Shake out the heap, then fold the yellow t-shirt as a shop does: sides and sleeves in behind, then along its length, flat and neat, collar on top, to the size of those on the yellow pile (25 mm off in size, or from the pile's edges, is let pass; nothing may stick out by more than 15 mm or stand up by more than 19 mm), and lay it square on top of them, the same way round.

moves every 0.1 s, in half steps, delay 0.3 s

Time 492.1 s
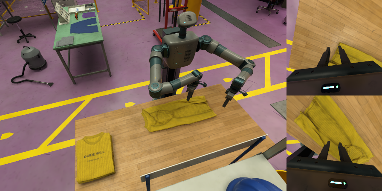C549 R591769470497600496439495421036e515709446 L668778458496600497435495424036e720725527

R577534556496526503500 L473520504496524503500
R578538550496524503500 L478524504498520504500
R579542548499524502500 L479526505498520504500
R580544546499524502500 L482526504498518504500
R581544544497524501500 L482526504498518504500
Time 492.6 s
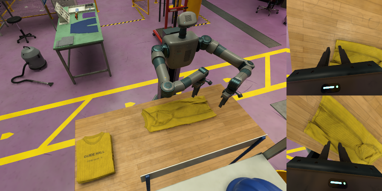C549 R605773483494600495426492434033e537710447 L662781458494600496420493440036e719727526

R581544544496524503500 L480526503498518504500
R579542543496524503500 L480528503498518504500
R578544545496524503500 L479528505498520504500
R578544545496524503500 L482528504496520503500
R576542544497522501500 L482526504496518503500
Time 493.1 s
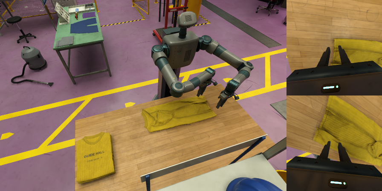C549 R623783492490599495415489448033e557716453 L658787459491599496413490452036e718730526

R567536540497520501500 L484522505498516504500
R554528530498516499500 L485518503498512504500
R535518520500510500500
hold
hold
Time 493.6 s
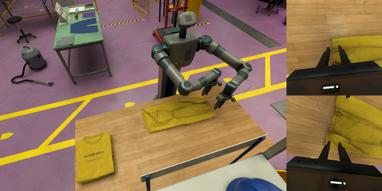C549 R638791500487599495408486462033e574722462 L655792459488599495408487463036e718733527

hold
hold
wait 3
R496496500
L496496503
hold
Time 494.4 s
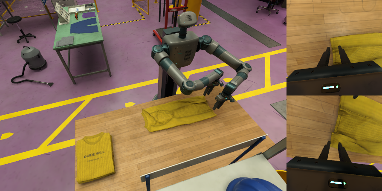C549 R643794503487599496407486466033e578724465 L654794460487599495407486466036e717734527

hold
L497498501
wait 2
R497520501 L497518501
R496540503 L497540501
R496558503 L497558501
R499564502498502499500 L497564501500502500500
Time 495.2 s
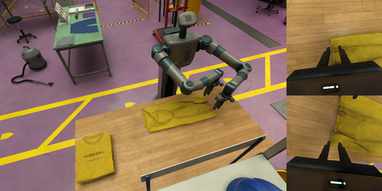C549 R643794503487599496407486466033e578724464 L654794460487599495407486466036e717734527

R499566502 L497566501
R499562502 L497562501
R497546501 L497546501
L497526501
hold
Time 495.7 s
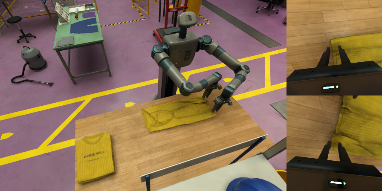C549 R643805503487599495407486467033e577730466 L654805459486599496407486467036e716739528

L499502502
hold
hold
hold
R497500501
R497502501 L499500502
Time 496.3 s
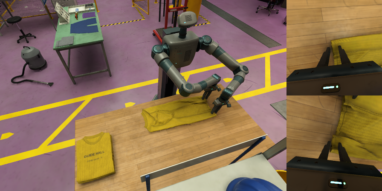C549 R643810503487599495407486467033e577733467 L654810459487599496407486467036e715742529

R497504501 L499502502
R497504501 L499504502
R499504502 L497504501
R499504502500498500500 L497504501
R498506504 L497504501
R496506503 L499504502
R497506501 L499504502
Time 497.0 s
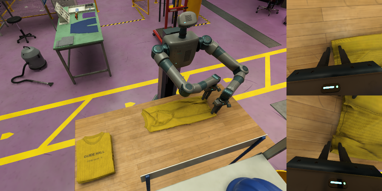C549 R643810503487599495407486467033e577733467 L654810459487599496407486467036e715742529

R497504501 L499504502499498497500
R497504501 L499504502
hold
R497498501 L497498501500500500500
hold
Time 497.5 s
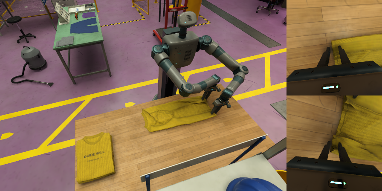C549 R643812503487599495407486466033e577734467 L654811459487599496407486467036e715742529

hold
hold
hold
hold
R497500501499502502497 L495500502499500502495
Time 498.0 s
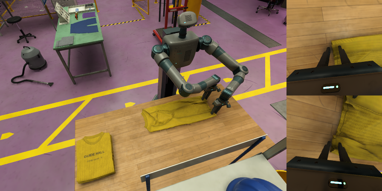C549 R643812503487599495407486466033e577734467 L654812459487599495407486467036e715742529

R496500500498502504496 L493500501498500504500
R494502499500502504497 L491500500499500506496
R494500499499500506496 L491500500499500506500
R492500498499500506496 L492500498498500508496
R490500497497500505496 L489500499
R490500497497500505496 L491500500496500507496
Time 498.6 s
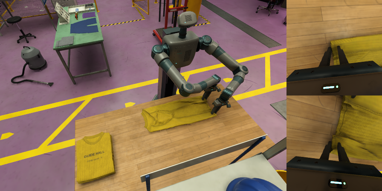C549 R642812503485599495407484467025e578734468 L653812459485599495407484467027e715743530

R490500497497500505496 L489500499
R490500497496500507496 L489500499496500507496
R490500497496500507496 L489500499
R490500497497500505496 L490498497497500505496
R491498500499500502496 L490498497
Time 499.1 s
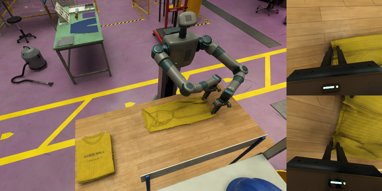C549 R641812502482598494408481467018e579733468 L653811459482598493408481467020e716743531

R489498499500500500496 L490498497499500502496
R489498499 L490498497
R491498500500500500497 L491498500500500500497
hold
R497498501500500500497 L496500503500500500497
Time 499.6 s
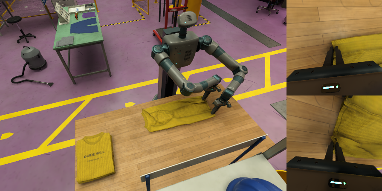C549 R640811502479597492408478467009e579733469 L651811458479597492408477467010e716744532

hold
hold
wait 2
R505496503501500498517 L499504502501500498506
R511494506502500496533
R513488505503500490500
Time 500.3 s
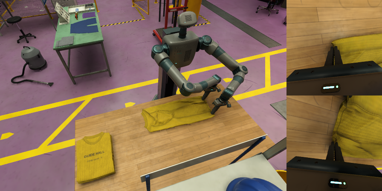C549 R639811501479597492408478467003e579733468 L650811458478597492408477467004e716744531

R511486506505500487509
R504486502507500483500
R497490501507500483500 L497502501
R496498500
R496504500
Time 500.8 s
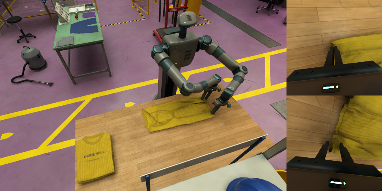C549 R641810502482598494407481467045e578733468 L650811458479597492408477467005e715744531

hold
hold
R497500501
hold
hold
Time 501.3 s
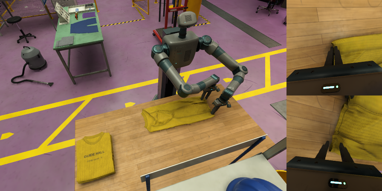C549 R641810502489599497406489467045e574734465 L650811458479597492408478467005e715744531

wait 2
R497500501
R497502501
R497504501
R497506501
R497506501499500497500
R497506501
R497506501
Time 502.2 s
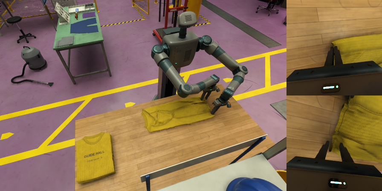C549 R641810502489599497406489467045e573734465 L650811458479597492408478467005e715744531

R497506501
R497506501
R497506501
R497498501 L497498501
hold
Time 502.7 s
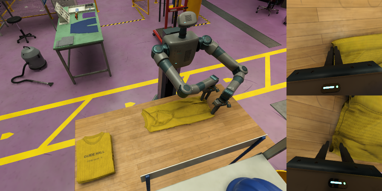C549 R641812502491599496406490467045e573735465 L650811458479597492408478467005e715744531

hold
hold
hold
L499500502
hold
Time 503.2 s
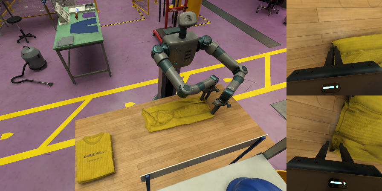C549 R641812502491599497406490467045e573735465 L650810458479597492408478467004e715744531

R500500500
R500502500500500500496
R497502501
R494502499
R491502500500500500496
hold
R491502500499500502496
R489500499
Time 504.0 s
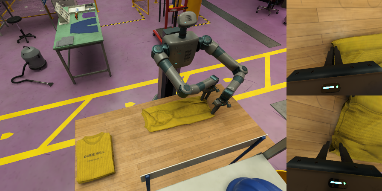C549 R641812502491599496406490467042e573735465 L650810458479597492408478467004e715744531

R489500499500500504496
hold
R492500498498500504496
R492500498
R492500498499500502496
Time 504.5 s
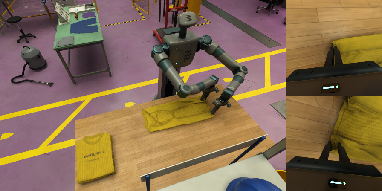C549 R640812502490599496406489467030e572735465 L650810458479597492408478467005e715744531

R490500497499500502500
R492500498499500502496
R492500498
R492500498499500502496
R492500498
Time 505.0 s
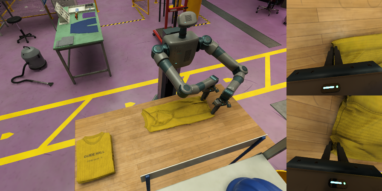C549 R639812501488599496407487467022e573734465 L650810458479597492408478467005e715744531

R490500497500500500496
R488500498
R489500499501500498497
hold
R496500500500500500497
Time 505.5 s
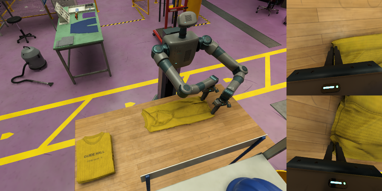C549 R637812501486599495407485467012e572734465 L650810458479597492408478467005e715744531

hold
hold
hold
R497498501500500500497 L497498501500500500500
R495488502498498504500 L495488502499500502500
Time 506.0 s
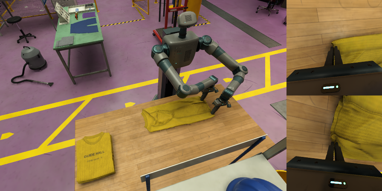C549 R636811500487599495407486467005e571734464 L650810458479597492408478467005e715744531

R491472500497498510500 L491474500498500504500
R487450500493498519500 L485454499496500507500
R480432499492500523500 L479436498497500510500
R473422495491500522506e537422499 L472424497496500512500
R465420493493500517500e523416491 L464420495496500512500
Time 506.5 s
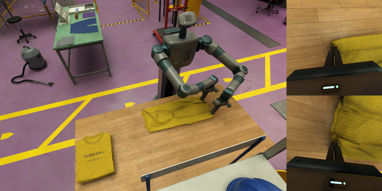C549 R636810500485599495407484467004e572733464 L650809458478597492408477467004e716744531

R460420490495500513500e510410485 L461418493497500510500
R459424492496500512500e500404482 L459420492497500510500
R463434494497500510500e500418487 L463430492498500508500
R471446494 L470444493
R481466497 L481464497498500504500
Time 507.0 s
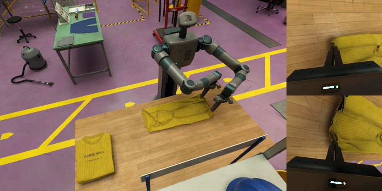C549 R631797499473596490410471467004e577720463 L645796457472595490410470468004e717739530

R489480499
L495492502499500502500
R496496503499500502500
hold
L497498501
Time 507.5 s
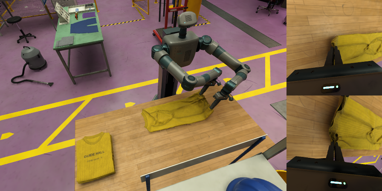C549 R626787498469594489411467468004e577708461 L640786456468594489411466468004e716737527

hold
hold
hold
hold
R489488499501500498500 L489486499
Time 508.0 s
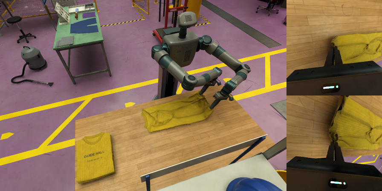C549 R626787498468594488412466468004e577708461 L640786456468594489412466468004e716737527

R479474496 L479472496501500498500
R464454490502500496500e466446478 L462450491500500496500
R452438488503502495500e454424472 L449434489501502494500e480478465
R444428487503502495500 L441424487501502494500e461460437
R441424487503502495500 L438420486502500492500
R438424488503500495500 L436422485505500491500
R436424485504500493500 L433422486505500491500
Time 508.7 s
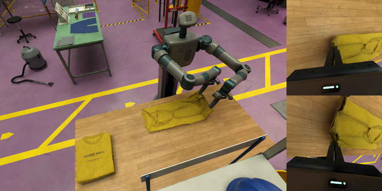C549 R622782497469595489411467468004e573702459 L636780454469594489411467468004e713734522

R433428486505500491500 L431426485503500490500
R431432485506500489500 L429426485504500488500
R430432486504500488500 L427428485505500487500
R430434484504500488500 L427430485505500487500
R427436485505500487500 L425434484506500485500
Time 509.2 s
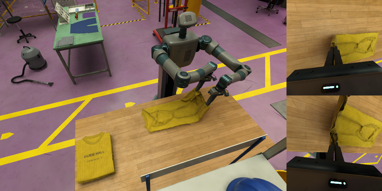C549 R611767494474596491409473467004e559691453 L624766451474596491409473468004e704725509

R425442484506500485500 L421440484504500484500e412426439
R423446483507500483500 L419442483505500482500e407408440
R421448484507500483500 L417446482505500482500e404394446
R419452483507500483500 L417448482505500482500e398392454
R419452483507500483500e353492505 L418450480505500482500e392402457
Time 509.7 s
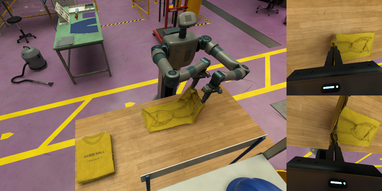C549 R598755490483598494407482467004e539684448 L610753448483598494407482467004e689713496

R417462482507500481500e342506513 L415458481506500480500e380404462
R417468482509500478500e334514520 L414466480507500479500e365420468
R415478481510500476500e326528531 L411474481508500475500e353426475
R415482481510500476500 L413480482508500475500e346430483
R428484483508500480500 L423482483507500479500e361446491
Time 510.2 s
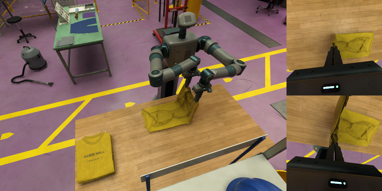C549 R582746486496600498406495466004e511681448 L594743443495600498406495467004e669693486

R441486487506500485500 L441484487504500484500e385460496
R466490496503500490500 L465488493501500489500e426484500
R485494499 Le460496499
hold
hold
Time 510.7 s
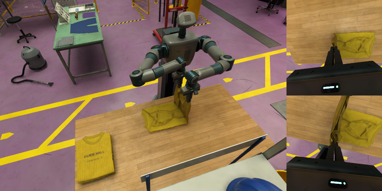C549 R566742482511599504407512466004e480686454 L577740439511599504406512467004e642680483

R501498503
hold
hold
hold
R504498505 L504498505
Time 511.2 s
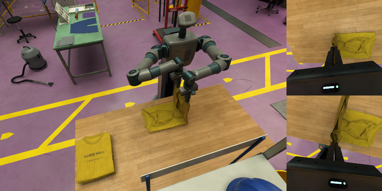C549 R564742481513599505407514466004e476687456 L576739439513599504407514467004e637679483

R507498504
L504498505
hold
L503498504
hold
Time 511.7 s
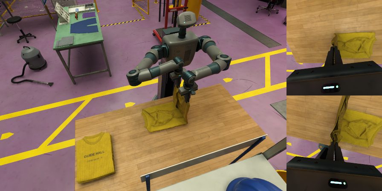C549 R564742482513599505407514466004e476687456 L575739439513599504407514467004e638679483

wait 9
L503498504
R503496504
R504496505 L504498505 B500499500
R506498505 L507498504 B500498500
R508498506 L509498505 B500497500
R509498505 L509498505 B500496500
R511498506 L511498506 B500496500
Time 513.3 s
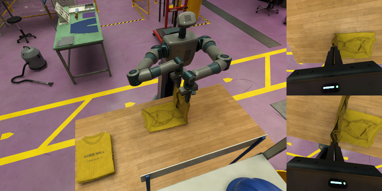C549 R565742482513599505407514466004e476687456 L576739439513599504407514467004e638679483

R512498506 L511498506 B500495500
R514498507 L514498507 B500495500
R516498508 L516498508 B500494500
R517498507 L516498508 B500494500
R519498507 L519496507 B500493500
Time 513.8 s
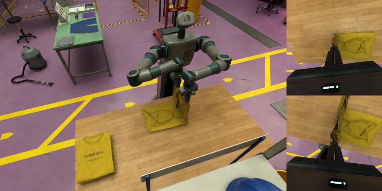C549 R564742482513599505407514466004e476687455 L575739439513599504407514467004e638679482

R519498507 L520498508 B499492500
R520498508 L520498508 B499492500
R522498509 L522498509 B500491500
R524498510 L524496510 B500491500
R527498509 L527498509 B500490500
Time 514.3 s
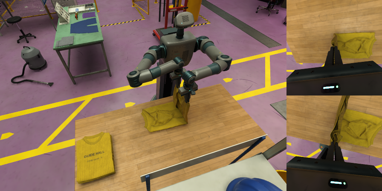C549 R564742481513599505407514466004e477686452 L575739438513599504407514467004e638679482

R528498510 L527498509 B500490500
R528498510 L528498512 B500489500
R530498511 L530498511 B500488500
R530498511 L532498512 B499488500
R532498512 L532498512 B499488500
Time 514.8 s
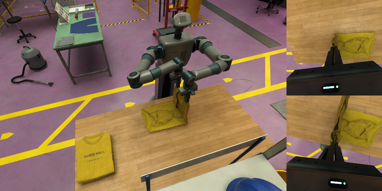C549 R564742481513599505407514466004e477686449 L575739438513599504407514467004e638679481

R534498513 L534498513 B500487500
R536498514 L536496514 B500486500
R535498511 L535498511 B500486500
R535498511 L536498512 B499486500
R537498515 L537498515 B500485500
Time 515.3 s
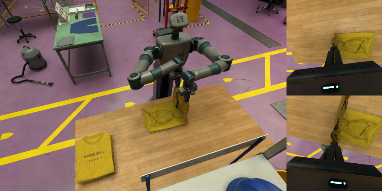C549 R564742482513599505407514466004e478685445 L575739439513599504407514467004e638679480

R540498514 L540498514 B500485500
R540498514 L540498514 B500485500
R541498512 L541498512 B499485500
R542498515 L542498515 B499484500
R542498515 L542496515 B500483500
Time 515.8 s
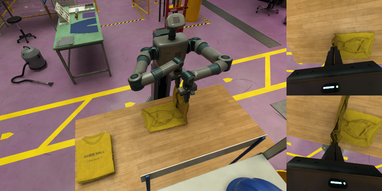C549 R563742481513599505407514466004e480684441 L574739438513599504407514467004e638678479

R542498515 L542498515 B500483500
R543498513e542492497 L543498513 B500483500
R544498514 L544498514 B499483499
R545498517 L545498517 B499482500
R545498517 L545496517 B499482500
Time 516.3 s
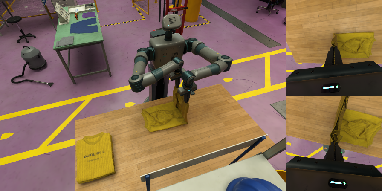C549 R563742481513599505407513466004e481683438 L574739438513599504407514467004e638679479

R544498516 L544498516 B500482500
R544498514 L544498514 B500483500
R546498515 L546500515 B500482500
R546498515 L546498515 B500482500
R545498517 L545498517 B500481500
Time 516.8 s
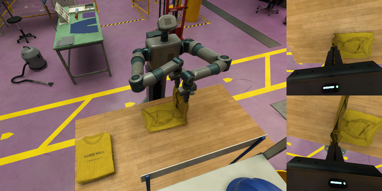C549 R562742481513599505407513466004e482681436 L573739438513599504407514467004e637679480

R545498517 L544496516 B499482500
R545498517 L545498517 B499481500
R545498517 L545498517 B499482500
R546498515 L548498516 B500481500
R546500515 L546498515 B500482500
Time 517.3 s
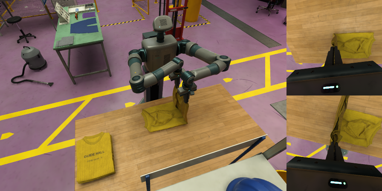C549 R562742481512599505407513466004e483681434 L573739438513599504407514467004e636679481

R546498515 L546498515 B500481500
R544498514 L544498514 B499482500
R545498517 L545498517 B499482500
R544498516499500497500 L544498516 B500482500
R545498517 L545498517 B500482500
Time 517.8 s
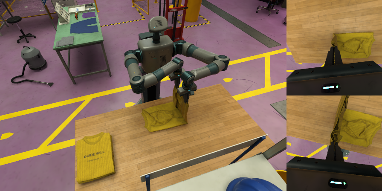C549 R562742481512599505407513466004e483680432 L573739438513599504407514467004e634680483

R544498514 L544498514 B500482500
R543498513 L543498513 B499482499
R542498515 L542496515 B499482499
R540498514 L539498516 B499483500
R540498514 L540498514 B500483500
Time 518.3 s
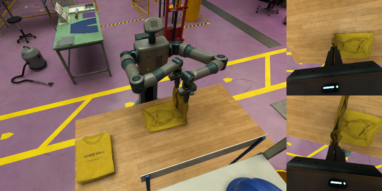C549 R562742481513599505407514466004e483680432 L573739438513599504407514467004e632680485

R542498515 L543498513 B500483500
R540498514 L541498512 B500483500
R538498513 L538498513 B500484500
R538498513 L536498514 B500484500
R536498512 L536498514 B499485500
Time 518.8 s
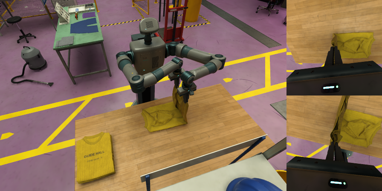C549 R562742481513599505407514466004e482680432 L573739438513599504407514467004e630681488

R536498512 L536498512 B499485500
R534498513 L536496512 B500485500
R534498513 L535496511 B500485500
R532498512 L533498510 B500486500
R530498511 L530498511e518498521 B499487500
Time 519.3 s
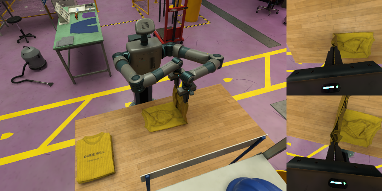C549 R562742481513599505407514467004e481680433 L573739438513599504407514467004e627682490

R531498514 L531498514 B500487500
R530498511 L529498513 B500487500
R528498510 L528498510 B500488500
R528498508 L527498509 B499489500
R527498509 L527498509 B499489500
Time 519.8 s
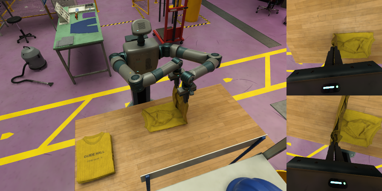C549 R562742481513599505407514466004e480680434 L573739438513599504407514467004e625682493

R526498511 L524498510 B500489500
R522498509 L522496509 B500490500
R521498507 L520498508 B500490500
R521498507 L521498507 B500491500
R520498510 L519498507 B500491500
